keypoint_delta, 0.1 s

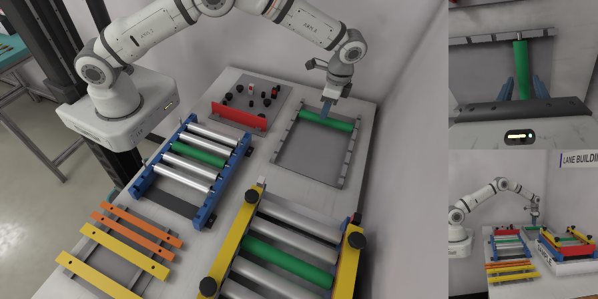R 316 577 625, 0 100 0, 47 0 88, 41. Base. Camera 1501, -2 78 63, 100 3 0

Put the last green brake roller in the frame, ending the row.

R500505500 B500500500
